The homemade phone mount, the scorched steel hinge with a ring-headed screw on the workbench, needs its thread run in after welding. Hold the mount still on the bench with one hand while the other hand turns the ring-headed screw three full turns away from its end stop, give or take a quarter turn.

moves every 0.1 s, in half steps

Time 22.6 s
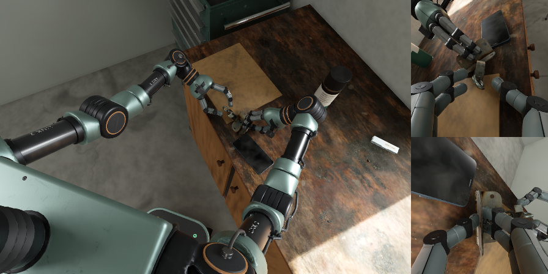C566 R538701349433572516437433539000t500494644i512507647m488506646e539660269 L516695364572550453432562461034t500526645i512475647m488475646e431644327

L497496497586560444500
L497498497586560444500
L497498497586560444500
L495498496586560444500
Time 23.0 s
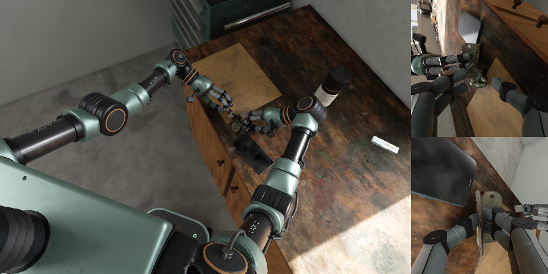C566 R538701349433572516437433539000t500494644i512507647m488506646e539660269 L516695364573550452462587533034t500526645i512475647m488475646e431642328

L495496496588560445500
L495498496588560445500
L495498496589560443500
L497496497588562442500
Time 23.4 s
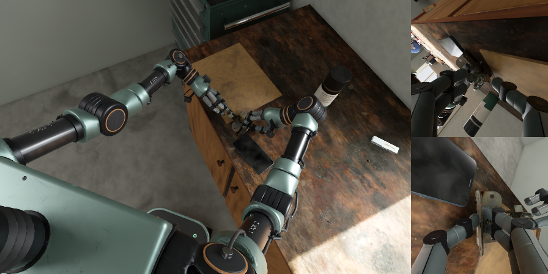C566 R538701349433572516437433539000t500494644i512507647m488506646e539660269 L516695364572550452519552583034t500526645i512475647m488475646e431642328

L497498497585560445500
L498496499585560445500
L495498496585558445500
L497494497589560443500
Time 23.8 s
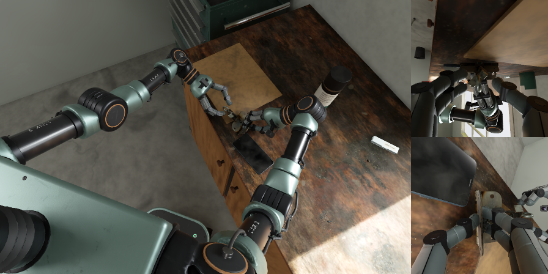C566 R538701349433572516437433539000t500494644i512507647m488506646e539660269 L516695364572550452559494581034t500526645i512475647m488475646e431639330

L495496496589560443500
L498494496586560444500
L497498495586560444500
L497496497586560444500
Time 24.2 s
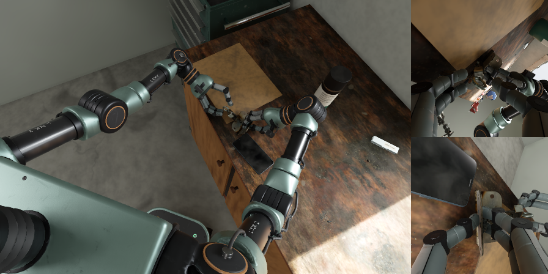C566 R538701349433572516437433539000t500494644i512507647m488506646e539660269 L516695364572551452565426518034t500526645i512475647m488475646e431640329

L495496496586560444500
L497494497586560444500
L497496495586560444500
L497496495588560445500t500496500i500504500m500504500
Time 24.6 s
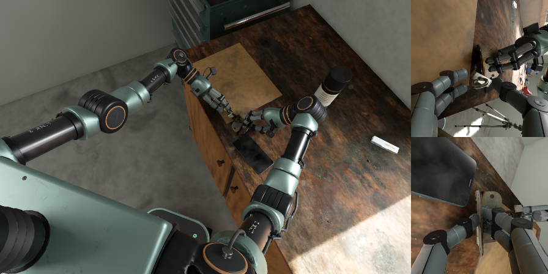C566 R538701349433572516437433539000t500494644i512507647m488506646e539660269 L516695365572551452530416456034t500526645i512475647m488475646e431640329

L497496495588560445500i500505500
L497496495585558445500t500495500i500505500m500504500
L497496495570550454500t500496500i500504500m500504500
L495496496549536468500t500497499i500503499
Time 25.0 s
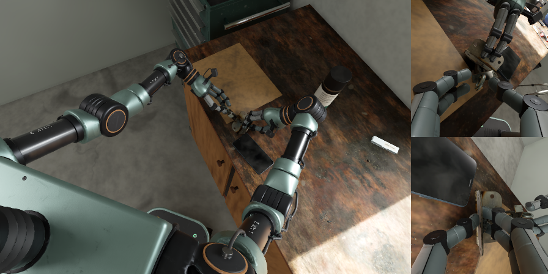C566 R538701349433572516437433539000t500494644i512507647m488506646e539660269 L516695364572551453473458413023t500521645i512481647m488480646e431643328

L495494496528520481500t500488496i500510497m500510497
L495496496t500496500i500505500m500504500
Lm500503501
Lt500500502i500502501m500501501
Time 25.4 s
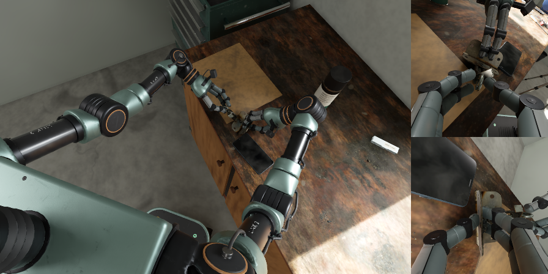C566 R538701349433572516437433539000t500494644i512507647m488506646e539660269 L516695364572551453466466412013t500516645i512486646m488485646e431643328

Lt500498501i500504501m500503501
Lt500496500m500505500
Lt500496500i500503500
Lt500492497i500507497m500507497
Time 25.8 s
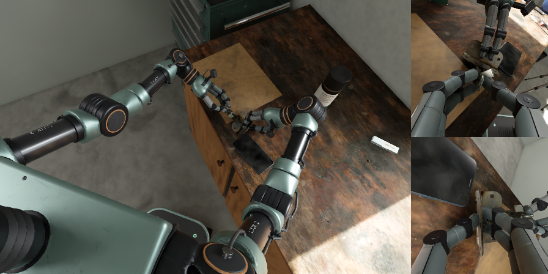C566 R538701349433572516437433539000t500494644i512507647m488506646e539660269 L516695364572551453466466412005t500511645i512490647m488489647e431643328

Lt500483492i500514494m500513494
L495496496497498500500t500489495i500509496m500509496
L495496496484488510500t500496499i500504499m500503499
L494496498464476522500t500496498m500503499
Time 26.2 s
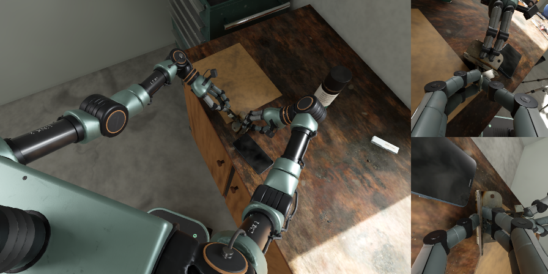C566 R538701349433572516437433539000t500494644i512507647m488506646e539660269 L516695364572551453470461413000t500508644i512494645m488492645e431643328

L497496497443460536500
L496496499426448548500t500495498m500504499
L495498496415442555500
L495496496414440556500
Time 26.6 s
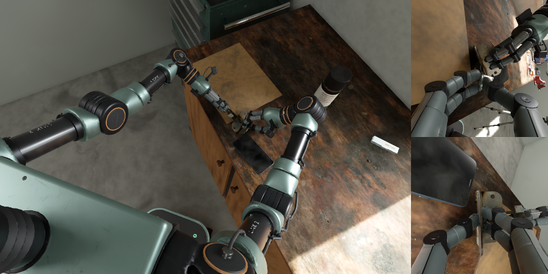C566 R538701349433572516437433539000t500494644i512507647m488506646e539660269 L516695364572551452515422439000t500508644i512493646m488491646e431641329

L495496496414440556500
L495496496415440555500
L494498498415440555500t500496498m500503499
L494498498415440555500t500497499i500503499m500502499
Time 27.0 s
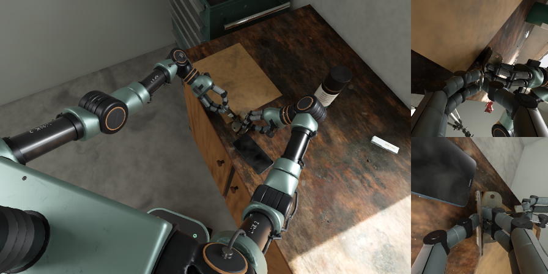C566 R538701349433572516437433539000t500494644i512507647m488506646e539660269 L516695364572551452561421507000t500508644i512493646m488491646e431641329

L495496496415440555500
L495496496415440555500t500497499i500502499
L495498496413440554500t500497499m500502500
L495498496412440555500t500498499m500501500
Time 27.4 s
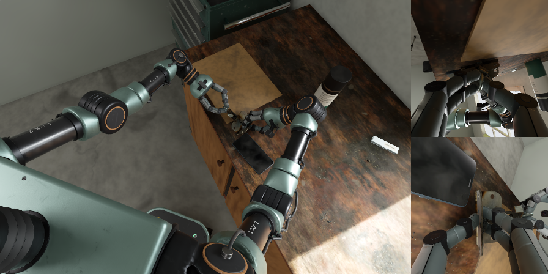C566 R538701349433572516437433539000t500494644i512507647m488506646e539660269 L516695364572550452566473570000t500509645i512493646m488491646e431641329

L495496496414440556500i500501500
L495496496414440556500
L497498495414440556500
L495496496415440555500t500499500
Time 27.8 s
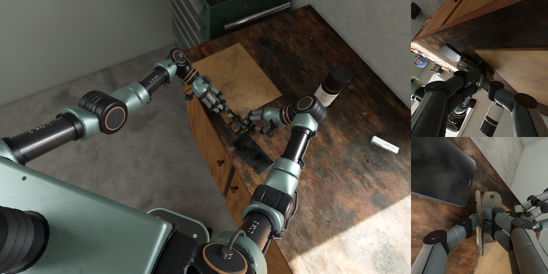C566 R538701349433572516437433539000t500494644i512507647m488506646e539660269 L516695364572550452520551583000t500509644i512493646m488491646e431641329

L495496496414440556500
L497496495415440555500m500501500
L497496495413440554500t500499500i500501500
L497498495412440555500t500500499
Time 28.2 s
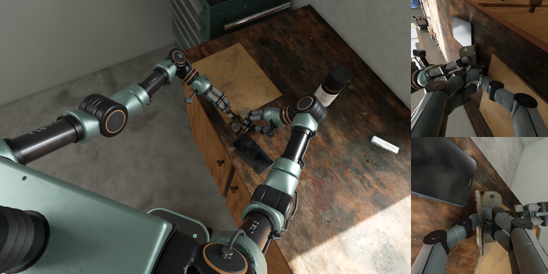C566 R538701349433572516437433539000t500494644i512507647m488506646e539660269 L516695364573550452464586536001t500509645i512493646m488490647e431643328

L495496496414440556500t500501500m500501500
L497496497414440556500i500500499
L498496496416440553500i500500499m500500499
L497496497413440554500m500501499
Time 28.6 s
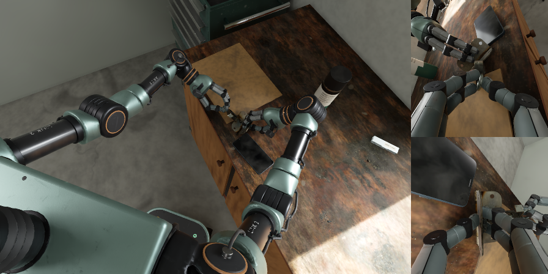C566 R538701349433572516437433539000t500494644i512507647m488506646e539660269 L516694364573550453432564463002t500510645i512492646m488489647e431643328

L498496496415440555500t500499500i500501500m500502499
L497496497416442553500t500496498i500503499m500504498
L497496497432452543500t500494498i500505499m500506498
L495496496449466531500t500495498
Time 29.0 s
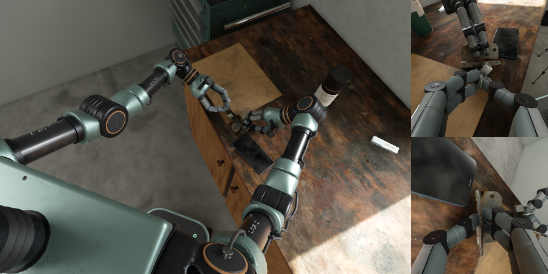C566 R538701349433572516437433539000t500494644i512507647m488506646e539660269 L516694364572551453442508419000t500508644i512493646m488491646e431643327

L495496496473482517500t500500499i500499499m500500499
Lt500508500i500491500m500493500
Lt500513501i500486501m500488501
L497496497500500500500t500513501i500487501m500489501
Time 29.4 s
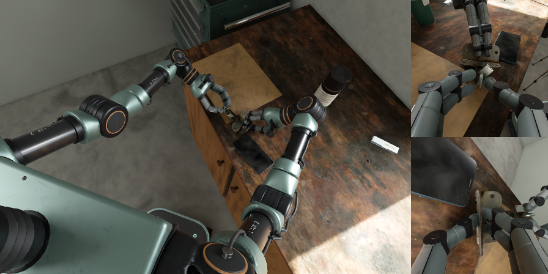C566 R538701349433572516437433539000t500493644i512507646m488506646e539660269 L516694364572551453446499416016t500517645i512484646m488484646e431643327

Lt500508501
hold
hold
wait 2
L497494495518512491500t500504500i500496500m500496500
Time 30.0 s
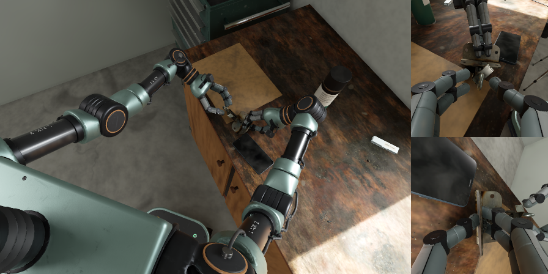C566 R538701349433572516437433539000t500493644i512507646m488506646e539660269 L516694364572551453446498416027t500523646i512479646m488479647e431643328

L497494495538526479500
L497494495560544464500t500503500
L497496495577556452500
L497496495585560445500
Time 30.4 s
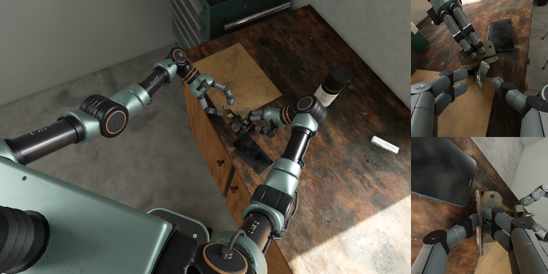C566 R538701349433572516437433539000t500493644i512507646m488506646e539660269 L516694364571552453431541441034t500526646i512475646m488475647e431643327

L495498493585562445500
L495498496585562445500
L497498497588562445500
L496498499588562445500
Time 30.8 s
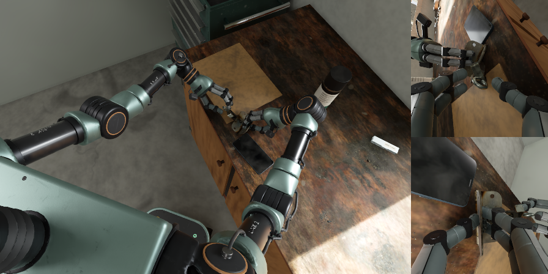C566 R538701349433572516437433539000t500493644i512507646m488506646e539660269 L516694364571552453446583510034t500526646i512475646m488475647e431644327

L495498496585564445500
L497496497586564444500
L497498497585562445500
L497498497585562445500
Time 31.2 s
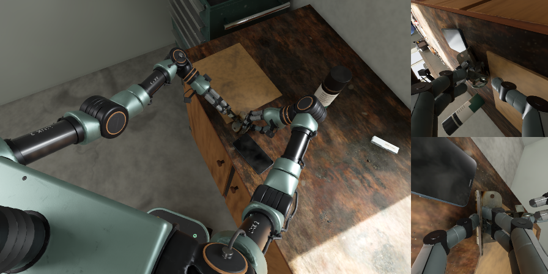C566 R538701349433572516437433539000t500493644i512507646m488506646e539660269 L516694364571552453498568573034t500526646i512475646m488475647e431644327

L497498497585562445500
L497498497586562444500
L497498497585560445500
L497496497588562445500
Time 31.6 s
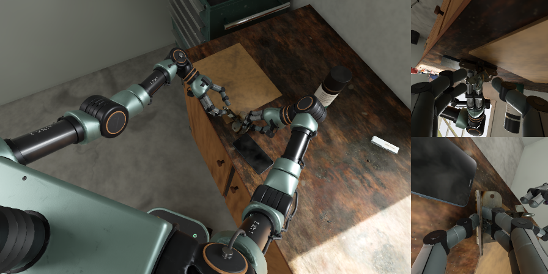C566 R538701349433572516437433539000t500493644i512507646m488506646e539660269 L516694364571552453551508586034t500526646i512475646m488475647e431644327

L497496497588562445500
L497496497585562445500
L497496497584562447500
L497496497585562445500
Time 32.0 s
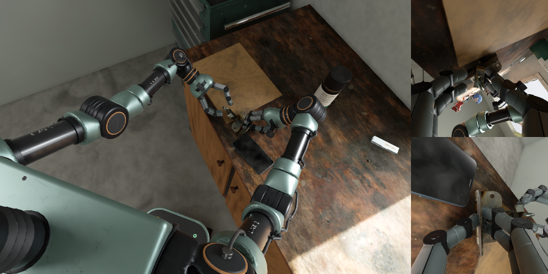C566 R538701349433572516437433539000t500493644i512507646m488506646e539660269 L516694364571553453570441540034t500526646i512475646m488475647e431644327

L497496497586562444500
L497496497585562445500
L497496497585562445500
L498496496588564445500
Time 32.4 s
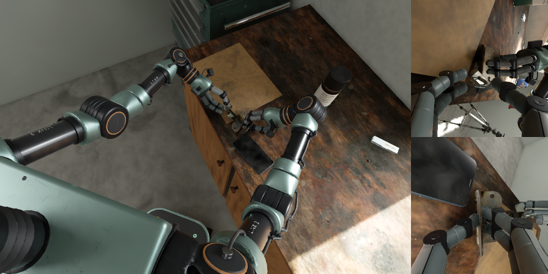C566 R538701349433572516437433539000t500493644i512507646m488506646e539660269 L516694364571552454547415476034t500526646i512475646m488475647e431644327

L498496496585562445500t500496500i500504500m500504500
L497496495585562445500t500495500i500505500m500505500
L495496496581560447500t500495500m500505500
L495498496568550457500t500496500i500505500m500505500
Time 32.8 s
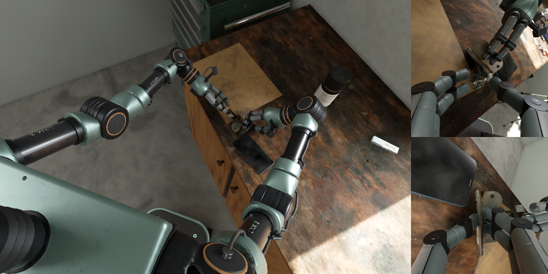C566 R538701349433572516437433539000t500493644i512507646m488506646e539660269 L516694364571552453486446417026t500522646i512479646m488479647e431644327

L497496497552538467500t500494498i500504499m500505499
L497498497528520481500t500497500i500503500m500503500
Lt500496500i500504500m500505500
L495496496501502498500t500497501
